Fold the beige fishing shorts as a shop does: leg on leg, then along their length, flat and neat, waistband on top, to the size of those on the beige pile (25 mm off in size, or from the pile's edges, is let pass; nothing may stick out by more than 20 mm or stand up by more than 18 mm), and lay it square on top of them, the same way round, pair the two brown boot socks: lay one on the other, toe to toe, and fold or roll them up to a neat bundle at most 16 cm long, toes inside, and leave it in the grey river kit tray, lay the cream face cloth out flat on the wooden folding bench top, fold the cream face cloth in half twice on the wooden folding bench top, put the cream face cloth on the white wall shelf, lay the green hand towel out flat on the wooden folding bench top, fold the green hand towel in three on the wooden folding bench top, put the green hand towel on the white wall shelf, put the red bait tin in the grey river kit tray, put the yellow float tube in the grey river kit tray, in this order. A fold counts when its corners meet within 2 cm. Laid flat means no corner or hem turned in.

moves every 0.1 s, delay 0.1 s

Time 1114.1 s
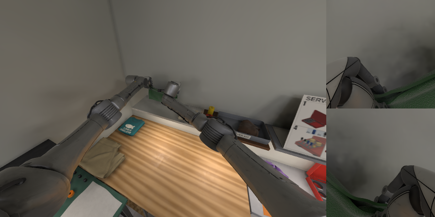C535 R523596443514586548525450583002t516536635i526553635m508555636r489552632e552579319 L473597468521587545464550421003t516462634i526444636m510440637r489449631e439569338 E508535

Rt507549474 Lt506455476
Rt507549474 Lt506455476
Rt507549474 Lt506455476
R502499496t507549474 Lt506455476
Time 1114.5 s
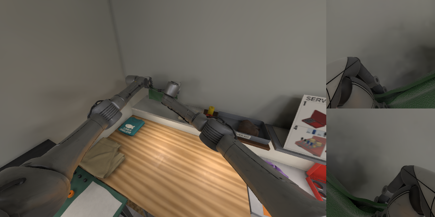C535 R523596443514586548525450583002t516536635i526553635m508555636r489552632e552579319 L473597468521587545464550421003t516462634i526444636m510440637r489449631e439569338 E508535

R502499495t507549474 Lt506455476
Rt507549474 Lt506455476
Rt507549474 Lt506455476
Rt507549474 Lt506455476
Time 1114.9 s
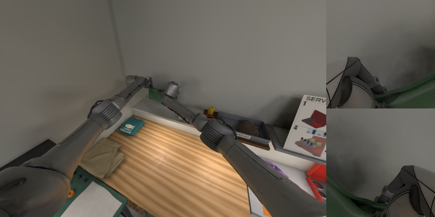C535 R523596443514586548524450583002t516536635i526553635m508555636r489552632e552579319 L473597468521587545464550421003t516462634i526444636m510440637r489449631e439569338 E508535

Rt507549474 Lt506455476
Rt507549474 Lt506455476
Rt507549474 Lt506455476
Rt507549474 Lt506455476
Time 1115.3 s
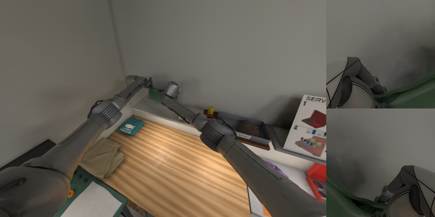C535 R523596443514586548525450583002t516536635i526553635m508555636r489552632e552579319 L473597468521587545464550421003t516462634i526444636m510440637r489449631e439569338 E508535

Rt507549474 Lt506455476
Rt507549474 Lt506455476
R502500497t507549474 L501499493t506455476
R501502496499500500500t507549474 L501501493t506455476
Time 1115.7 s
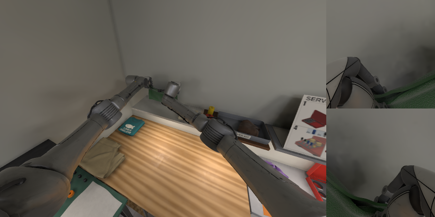C535 R523597443514586548525450583002t516536635i526553635m508555636r489552632e552579319 L473597468521587545464550421003t516462634i526444636m510440637r489449631e439569338 E508535

R501504496t507549474 L500504492499500501500t506455476
R500506495499499500500t507549474 L499506491t506455476
R500506494t507549474 L499506491499500501500t506455476
R499505493499500501500t507549474 L499505490t506455476
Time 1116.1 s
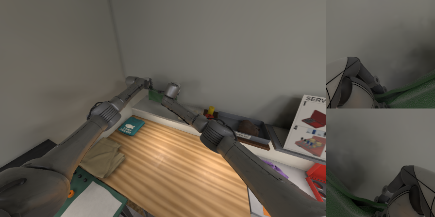C535 R523599442514587547524451584002t516536635i526553635m508555636r489552632e552580319 L473599467520587544464549421003t516462634i526444636m510440637r489449631e438571338 E508535

R499505492t507549474e499500500 L499504489t506455476
R498504491499500500500t507549474 L498504488499500500500t506455476
R498503491499500500500t507549474 L498503488t506455476
R498503490t507549474 L497503488499500501500t506455476
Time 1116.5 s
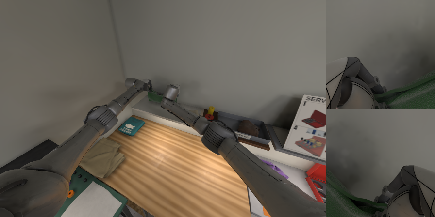C535 R522601440514588546524452584002t516536635i526553635m508555636r489552632e554582318 L472602464520588544464548420003t516462634i526444636m510440637r489449631e434575336 E508535

R498504490499500500500t507549474 L497503489t506455476
R498504491498500500500t507549474 L498503490t506455476
R498504492t507549474 L498504490499500500500t506455476
R498504492t507549474 L498504490t506455476
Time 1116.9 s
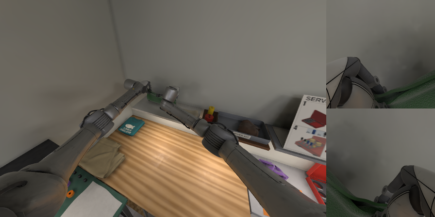C535 R520603437514588545525453585002t516536635i526553635m508555636r489552632e555585317 L470604461519588543464547420003t516462634i526444636m510440637r489449631e429580334 E508535

R498505491t507549474 L498504491t506455476
R498504491t507549474 L498505491t506455476
R498504492499500501500t507549474 L498504491t506455476
R498504492t507549474 L498504491499500501500t506455476
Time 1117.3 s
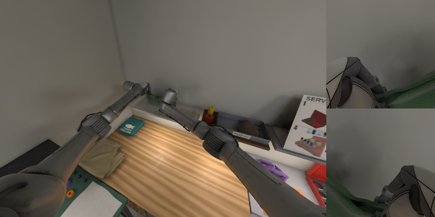C535 R519606434514588545525453585002t516536635i526553635m508555636r489552632e556587316 L469606459519588543464547419003t516462634i526444636m510440637r489449631e426584333 E508535

R498505492t507549474 L498504491t506455476
R498505492t507549474 L498505491t506455476
R498504492t507549474 L499504493t506455476
R499503494499500500500t507549474 L499503494t506455476
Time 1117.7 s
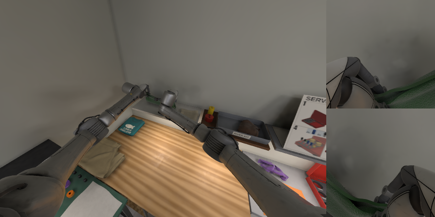C535 R517608431513589544525454585002t516536635i526553635m508555636r489552632e556590315 L467609456518589542463546419003t516462634i526444636m510440637r489449631e423587331 E508535

R501501496t507549474 Lt506455476
Rt507549474 Lt506455476
Rt507549474 Lt506455476
Rt507549474 Lt506455476
Rt507549474 Lt506455476
Rt507549474 Lt506455476
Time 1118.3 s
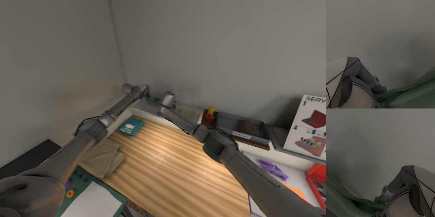C535 R517609430513589544525455585002t516536635i526553635m508555636r489552632e556591315 L467610455519589542463546419003t516462634i526444636m510440637r489449631e422588330 E508535

Rt507549474 L501498497t506455476
Rt507549474 L502498495t506455476
R501498498t507549474 L502498495t506455476
Rt507549474 Lt506455476
Rt507549474 Lt506455476
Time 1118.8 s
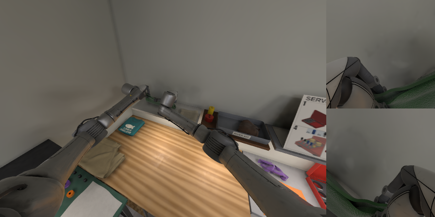C535 R517609431513589544525454585002t516536635i526553635m508555636r489552632e556591315 L467609454519589542464546419003t516462634i526444636m510440637r489449631e421589330 E508535

R501499498t507549474 Lt506455476
Rt507549474 Lt506455476
Rt507549474 Lt506455476
Rt507549474 L501498497t506455476
R501499497t507549474 L501499496t506455476
R500501496t507549474 L500500495t506455476
R499503494t507549474 L499502494t506455476
R498504493501500500500t507549474 L498504493t506455476
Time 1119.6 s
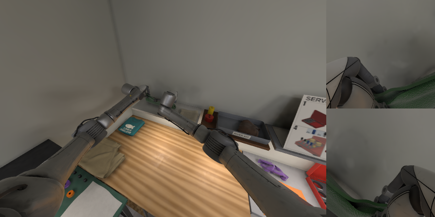C535 R517610430513589543525455585002t516536635i526553635m508555636r489552632e556591315 L467610454519589542463546419003t516462634i526444636m510441637r489449631e421589329 E508535

R498504492t507549474 L498505492500501499500t506455476
R499505492t507549474 L498505492501501499500t506455476
R499505492501499500500t507549474 L498504492t506455476
R498504493t507549474 L498504492t506455476
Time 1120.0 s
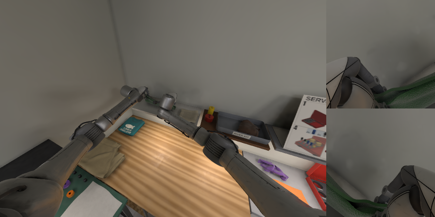C535 R516612428513589544525454585002t516536635i526553635m508555636r489552632e557594314 L466612452520588542463547420003t516462634i526444636m510441637r489449631e418592327 E508535

R498505493t507549474 L498505492501500500500t506455476
R498506492500500500500t507549474 L498505492t506455476
R498505492t507549474 L498505492t506455476
R498504493501500500500t507549474 L498504493500500499500t506455476
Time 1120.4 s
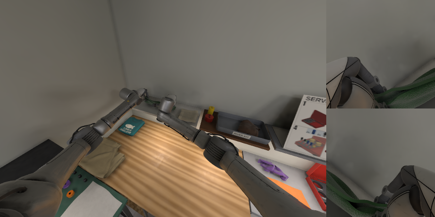C535 R514615425513588546524453585002t516536635i526553635m508555636r489552632e557597312 L465615449520588543463548420003t516462634i526444636m510440637r489449631e416596325 E508535

R498505493502500500500t507549474 L499504493501500499500t506455476
R499506492502500499500t507549474 L499506492502500499500t506455476
R499505492502500499500t507549474 L499506491503500499500t506455476
R498505492503500499500t507549474e501503498 L498505492503500499500t506455476
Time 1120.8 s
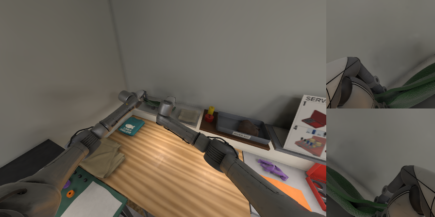C535 R513617423514587548524450583002t516536635i526553635m508555636r489552632e558600311 L463617447521587545464549421003t516462634i526444636m510440637r489449631e414599322 E508535

R498505492503500499500t507549474 L498505492503500499500t506455476
R498506492503500500500t507549474 L498505492503500499500t506455476
R498506492502500500500t507549474 L498505493502500499500t506455476
R498505493503500499500t507549474 L498506493502500499500t506455476
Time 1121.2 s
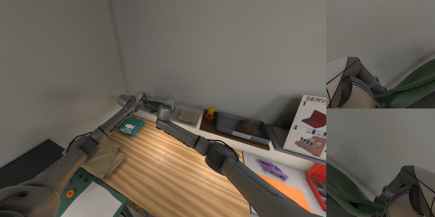C535 R512620420515584552524446581002t516536635i526553635m508555636r489552632e559603309 L462620444522584549465554423003t517462634i526444636m510440637r489449631e412605318 E508535

R498505493504500499500t507549474 L498505493504500498500t506455476
R499506493505500499500t507549474 L499505493505500498500t506455476
R499505493506500498500t507549474 L499505493506500498500t506455476
R499505494506500498500t507549474 L499505493506500497500t506455476
